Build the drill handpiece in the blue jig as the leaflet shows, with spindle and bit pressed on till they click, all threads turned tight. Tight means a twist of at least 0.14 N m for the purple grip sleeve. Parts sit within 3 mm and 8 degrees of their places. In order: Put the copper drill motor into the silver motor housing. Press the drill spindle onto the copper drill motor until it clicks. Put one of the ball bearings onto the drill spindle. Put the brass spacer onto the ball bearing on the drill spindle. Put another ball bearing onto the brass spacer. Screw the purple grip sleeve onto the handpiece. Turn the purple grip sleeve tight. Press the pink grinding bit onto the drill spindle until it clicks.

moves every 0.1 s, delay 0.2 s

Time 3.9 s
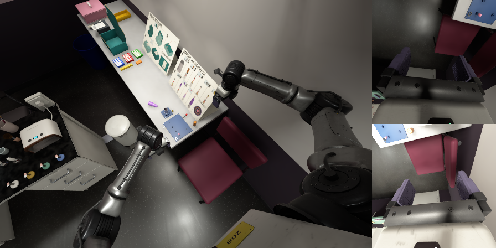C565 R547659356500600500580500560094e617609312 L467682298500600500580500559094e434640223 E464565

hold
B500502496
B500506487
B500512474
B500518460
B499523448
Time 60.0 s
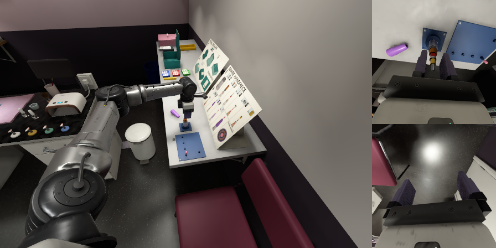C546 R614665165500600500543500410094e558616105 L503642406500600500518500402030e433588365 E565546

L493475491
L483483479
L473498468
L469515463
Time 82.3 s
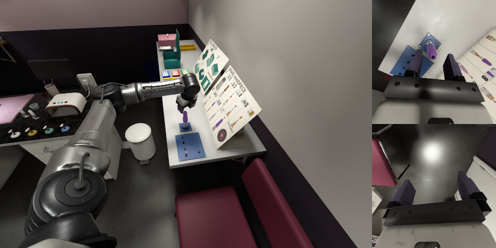C546 R614666165500600500543500410094e558617105 L500633407489597520564492576048e430587364 E565546

L502524498488473491500
L501526499493484495500
L500527499497493498500
L500523500
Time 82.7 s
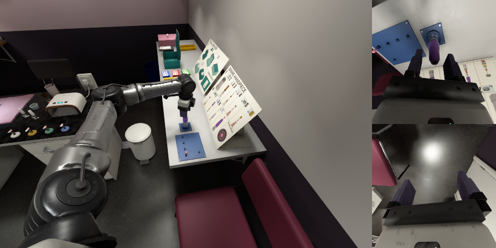C546 R614666165500600500543500410094e558617105 L501642406499600500526500597048e431588364 E565546

L500518500
L500510500
L500504500
L500501500
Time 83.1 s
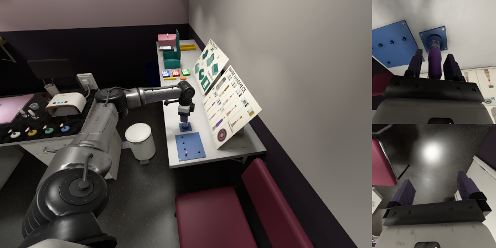C546 R614666165500600500543500410094e558617105 L501650406500600499525501597048e432591364 E565546

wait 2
L500500500500500500460
L500500500500500500460
L500500500500500500460
L500500500500500500460
L500500500500500500462
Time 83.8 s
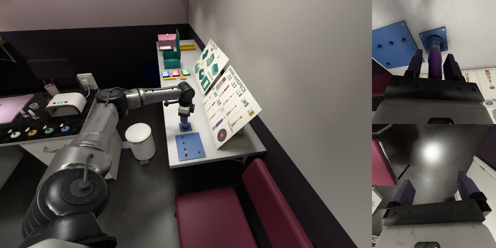C546 R614666165500600500543500410094e558617105 L501650406500600500525500597042e432591364 E565546

hold
hold
hold
L500500500500512500500
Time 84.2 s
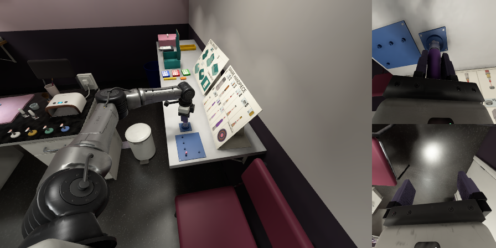C546 R614666165500600500543500410094e558617105 L501650406500600500525500597028e432591364 E565546

L500500500500534500500
L500500500500551500500
L500500500500557499500
L500500500500557499500
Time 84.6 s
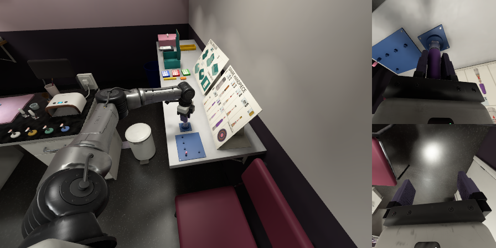C546 R614666165500600500543500410094e558617105 L501650406499600500561501579028e432591364 E565546

L500500500500557499500
L501500500500558500500
L501500500499558500500
L501500500499558500500
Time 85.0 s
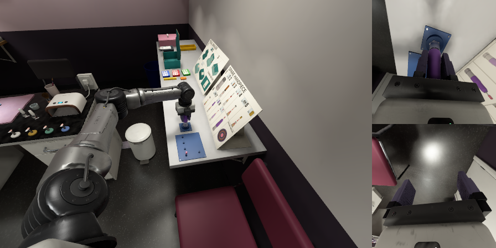C546 R614666165500600500543500410094e558617105 L500650406500600500599500511028e432591364 E565546

L501500500499557499500e501497501
L501500499499557499500
L501500499499558499500
L502500499499558499500
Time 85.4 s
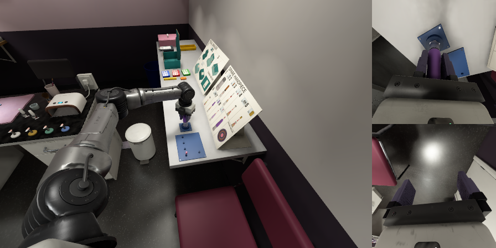C546 R614666165500600500543500410094e558617105 L500650406499600500576501436028e432590364 E565546

L502500499499558499500
L502500498499558499500
L501500498499558499500
L501500498499557500500
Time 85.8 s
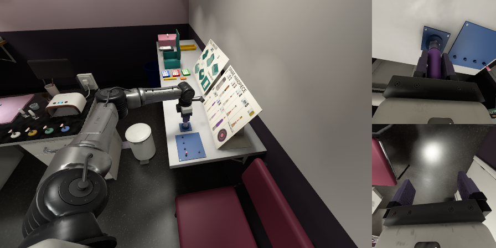C546 R614666165500600500543500410094e558617105 L500650406499600500515500401028e432590364 E565546

L500500499499558500500
L500500499499558500500
L500500499499557500500e501496501
L500500498499557500500
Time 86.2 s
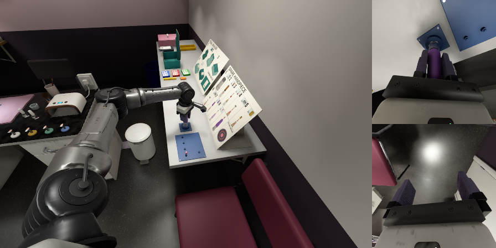C546 R614666165500600500543500410094e558617105 L500650406500600500431500428028e432590364 E565546

L500500499499558500500
L500500499499558500500
L500500499499557500500
L500500499499558500500
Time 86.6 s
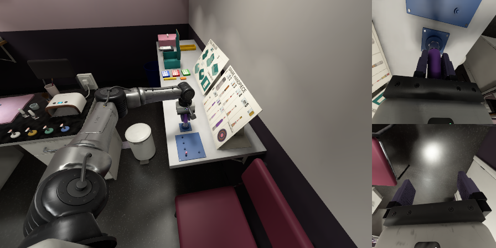C546 R614666165500600500543500410094e558617105 L501650406500600500400500500028e432590364 E565546

L500500499499558500500
L500500499500546500500
L500500499500524500500
hold
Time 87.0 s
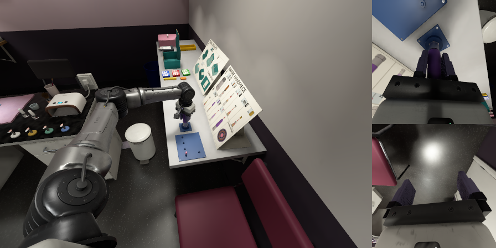C546 R614666165500600500543500410094e558617105 L501650406499600500428499569028e432590364 E565546

hold
hold
L500500499499500500512
hold
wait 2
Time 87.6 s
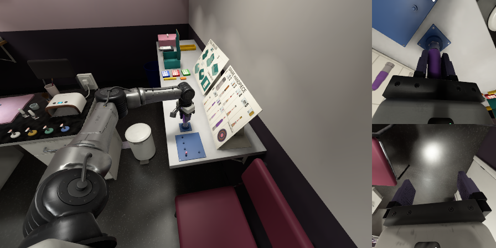C546 R614666165500600500543500410094e558617105 L500650406499600500432499573028e432590364 E565546

hold
hold
L500500501500487500500
L500500501500465500500
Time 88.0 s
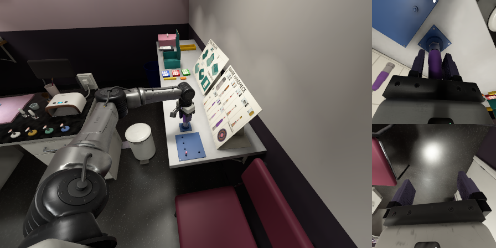C546 R614666165500600500543500410094e558617105 L501650406499600500432500573040e432590364 E565546

L500500500500448500500
L500500500500442500500
L500500500501441500500
L500500500501441500500e499498500
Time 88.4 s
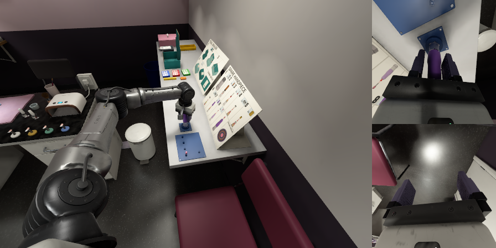C546 R614666165500600500543500410094e558617105 L501650406500600499402500520040e432590364 E565546

L500500500500441500500
L500500500500441500500
L500500500500441500500
L500500500500441500500
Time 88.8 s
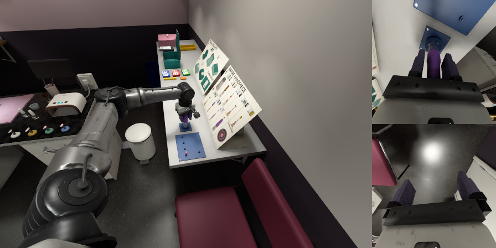C546 R614666165500600500543500410094e558617105 L500651406500600500419500441040e432590364 E565546

L500500500500441500500
L500500500500441501500
L500500500500441500500e501498501
L500500500500441500500
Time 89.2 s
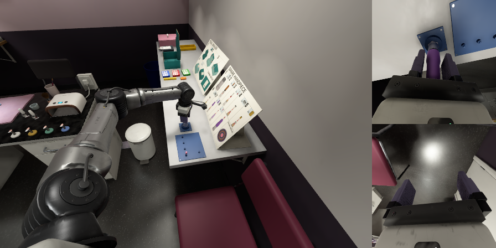C546 R614666165500600500543500410094e558617105 L500651406500600500489500401040e432591364 E565546

L500499500500441500500
L500500500500441500500
L500500500500441500500
L500500500500441500500
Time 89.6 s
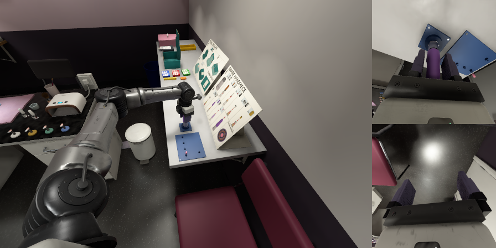C546 R614665165500600500543500410094e558616105 L501650406500600500566500425040e432590364 E565546

L500500500500441500500
L500500500500441500500
L500500500500441500500
L500500500500441500500e501497501
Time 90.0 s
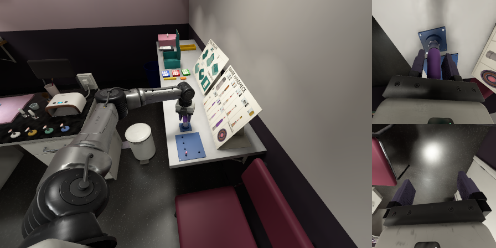C546 R614665165500600500543500410094e558616105 L501650406500600500600500499040e432591364 E565546

L500500500500441501500
L500499500500441500500
L500500500500454500500
L500500500500475500500
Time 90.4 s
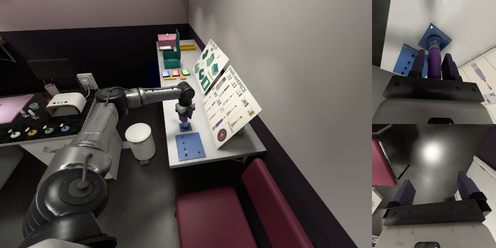C546 R614666165500600500543500410094e558617105 L501650406500600500568501573040e432590364 E565546

L500501500
hold
hold
hold
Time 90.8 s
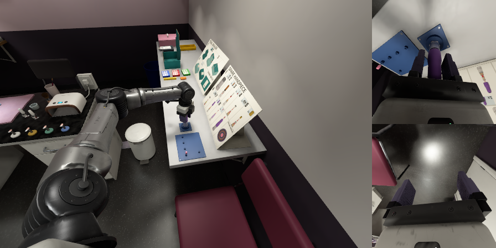C546 R614666165500600500543500410094e558617105 L501650406500600499550501586040e432591364 E565546

L500500500500500500461
hold
hold
hold
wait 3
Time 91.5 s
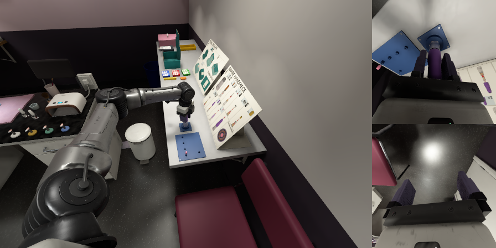C546 R614666165500600500543500410094e558617105 L501650406500600499550501586029e432591364 E565546

hold
L500500500500504500500
L500500500500524500500
L500500500500545500500
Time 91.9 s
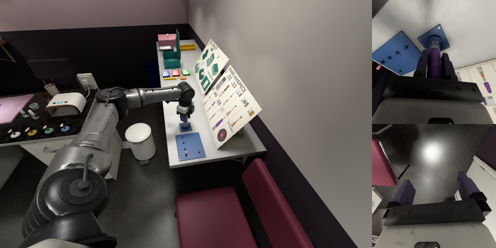C546 R614666165500600500543500410094e558617105 L501650406500600499551501586027e432591364 E565546

L500500500500556500500
L500500500500558499500
L500500500500559499500
L501500500500560499500
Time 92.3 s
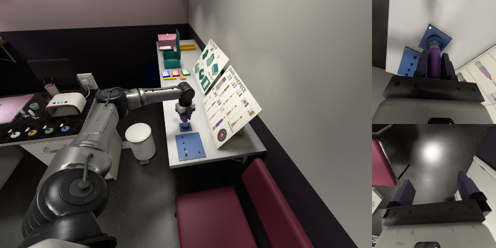C546 R614666165500600500543500410094e558617105 L500650406499600500595501532027e432591364 E565546

L501500500500559500500
L501500500499559500500
L501500499499559500500
L501500499499559499500e501497501
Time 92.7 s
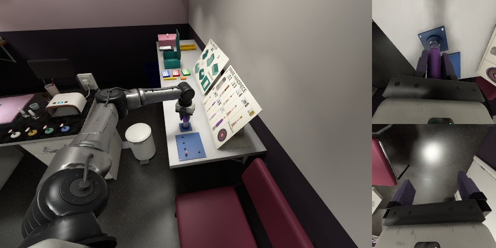C546 R614666165500600500543500410094e558616105 L500650406499600500587501451027e432591364 E565546

L501500499499559499500
L501500499499559499500
L501500499499559499500
L501500498499560499500
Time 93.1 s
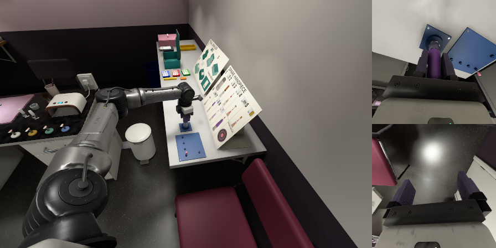C546 R614666165500600500543500410094e558617105 L500651406499600500522500403027e432590364 E565546

L501500498499559500500
L501500498499559500500
L501500498499559500500
L500500498499560500500
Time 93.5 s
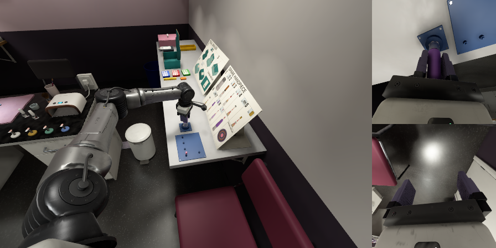C546 R614666165500600500543500410094e558617105 L500651406500600501443500418027e432590364 E565546

L500500499499559500500
L500500499499559500500e501497501
L500500499499559500500
L500500499499559500500
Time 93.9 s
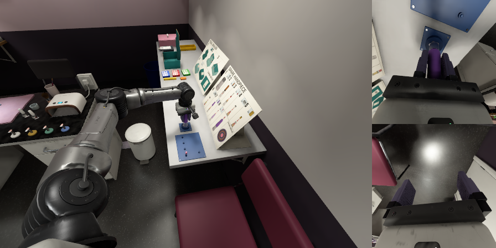C546 R614666165500600500543500410094e558617105 L501651406500600500403500477027e432591364 E565546

L500500499500559500500
L500500500500555500500
L500500500500536500500
L500500500499515500500
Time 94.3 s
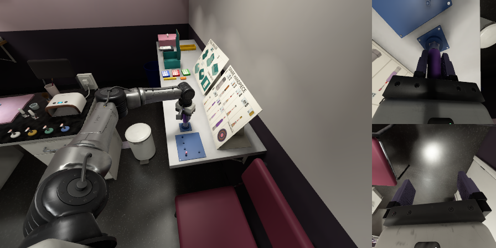C546 R614665165500600500543500410094e558616105 L501650406500600500417500557027e432590364 E565546

hold
hold
L500500499500500500512
hold
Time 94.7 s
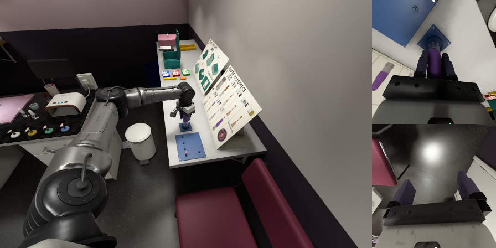C546 R614665165500600500543500410094e558616105 L500650406499600500432500573027e432590364 E565546

hold
hold
hold
L500500500
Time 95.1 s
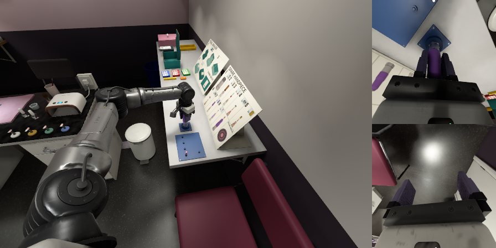C546 R614665165500600500543500410094e558616105 L501650406499600500432500573034e432590364 E565546

L500500501500496500500
L500500501500477500500
L500500500500456500500
L500500500500444500500
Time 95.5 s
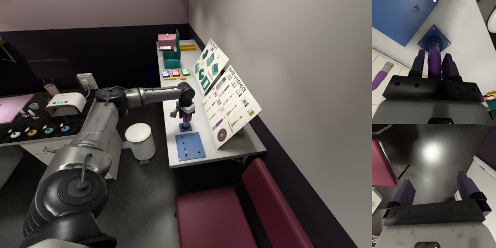C546 R614665165500600500543500410094e558616105 L501650406499600500424500565039e432590364 E565546

L500500500501441500500
L500500500501441500500e499498500
L500500500500441500500
L500500500500441500500
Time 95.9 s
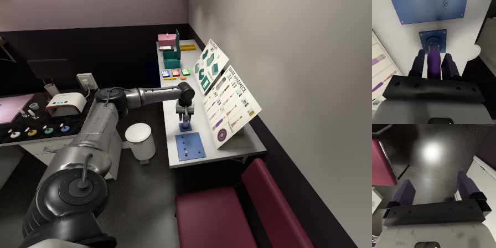C546 R614665165500600500543500410094e558616105 L500651406500600500401500489039e432590364 E565546

L500500500500441501500
L500500499500441500500
L500500500500441500500
L500500500500441500500
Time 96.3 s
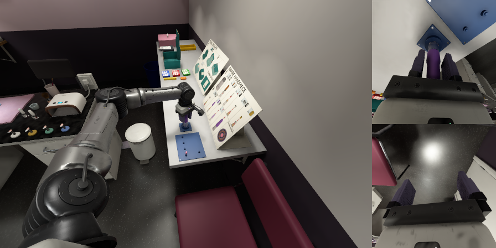C546 R614666165500600500543500410094e558617105 L501651406500600500441500419039e432590364 E565546

L500500500500441500500e501498501
L500500500500441500500
L500500500500441500500
L500500500500441501500
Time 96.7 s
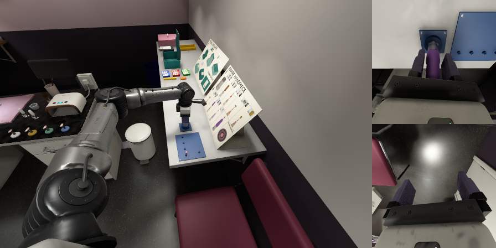C546 R614666165500600500543500410094e558617105 L501650406500600500520500402039e432590364 E565546

L500500500500441501500
L500500500500441500500
L500500500500441500500
L500500500500441500500
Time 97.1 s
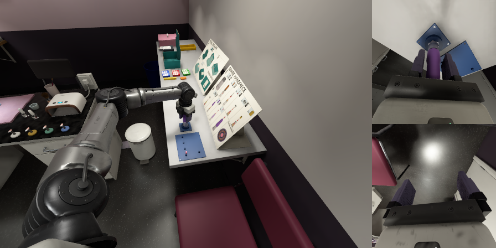C546 R614665165500600500543500410094e558616105 L501650406500600500586500449039e432590364 E565546

L500500500500441500500
L500500500500441500500e499496500
L500500500500441500500
L500499501501441500500
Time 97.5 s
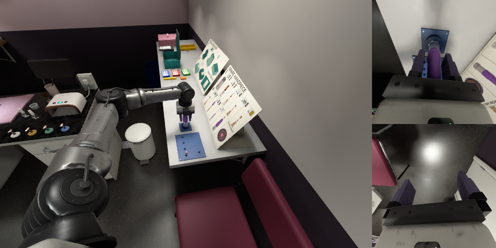C546 R614665165500600500543500410094e558616105 L500651406500600499596500529039e432591364 E565546

L500500500500445501500
L500500499500464500500
L500501499500485500500
L500500500
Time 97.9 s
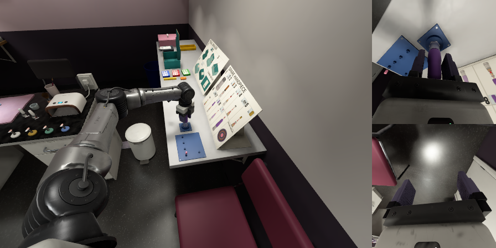C546 R614666165500600500543500410094e558617105 L501651406500600499553501585039e432591364 E565546

hold
L500500500500500500461
L500500500
hold
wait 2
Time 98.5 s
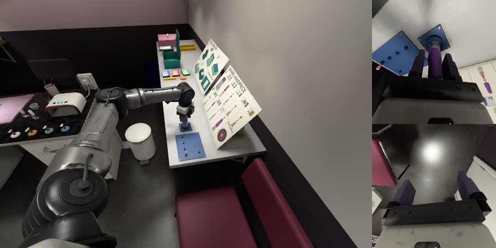C546 R614666165500600500543500410094e558617105 L500651406500600500550500586039e432591364 E565546

hold
hold
hold
L500500500500504500500
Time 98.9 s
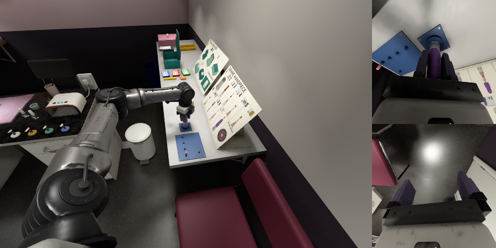C546 R614666165500600500543500410094e558617105 L501651406500600500550500586027e432591364 E565546

L500500500500523500500
L500500500500545500500
L500500500500557500500
L500500500500559500500
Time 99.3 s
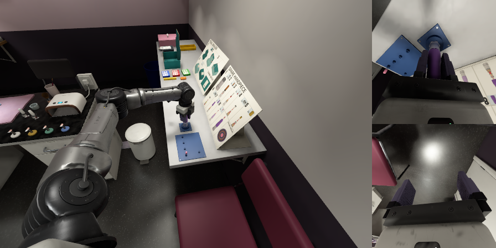C546 R614666165500600500543500410094e558617105 L500651406500600500574500567027e432591364 E565546

L501500500499559499500
L501500500499559499500
L501500500499559499500
L501500499500559499500
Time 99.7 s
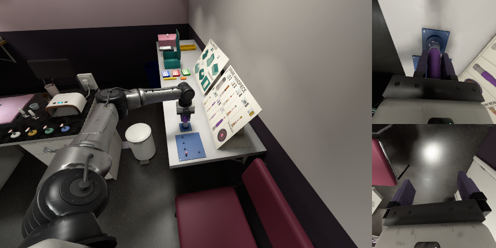C546 R614666165500600500543500410094e558617105 L500651406499600500600501490027e432591364 E565546

L501500499500559499500
L501500499499560500500
L502500499499560500500e502497501
L502500499499559500500
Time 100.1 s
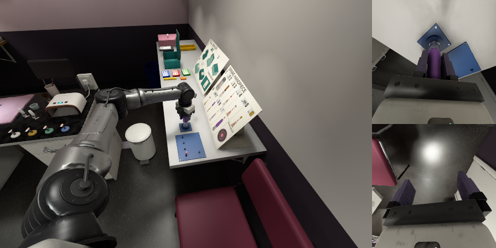C546 R614666165500600500543500410094e558617105 L500651406499600500560501420027e432591364 E565546

L501500499499559499500
L501500498499559499500
L501500498499559500500
L500500498499559500500
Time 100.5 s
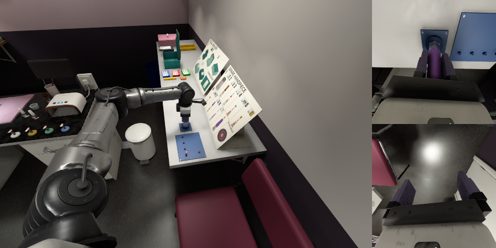C546 R614666165500600500543500410094e558616105 L500651406500600501480501402027e432590364 E565546

L500501499499559500500
L500501499499559500500
L500500499499559500500
L500500499499560500500
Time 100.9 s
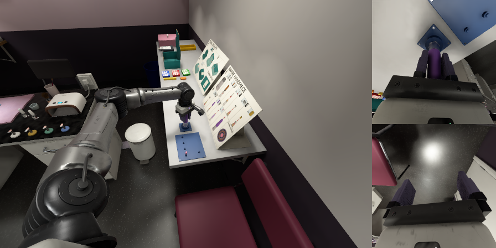C546 R614665165500600500543500410094e558617105 L500651406500600500420500440027e432590364 E565546

L500500499499560500500
L500500499500559500500e499496500
L500500499500559500500
L500500499499555500500
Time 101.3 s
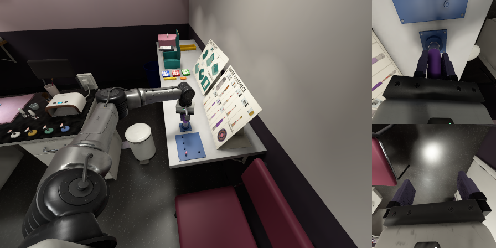C546 R614665165500600500543500410094e558616105 L501651406500600500404500529027e432590364 E565546

L500500499499536500500
hold
L500500499500503500500
hold
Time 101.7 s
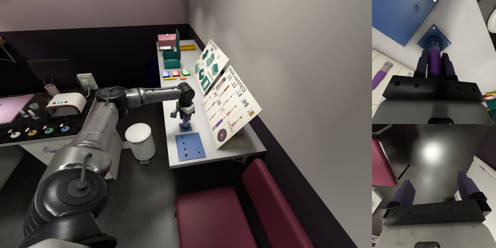C546 R614666165500600500543500410094e558617105 L501651406500600500432500573027e432590364 E565546

hold
L500500499499500500512
hold
hold
hold
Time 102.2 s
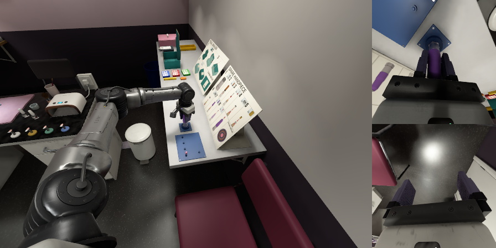C546 R614666165500600500543500410094e558617105 L501651406499600500432500574027e432590364 E565546

hold
hold
L500500501500496500500
L500500501500476500500
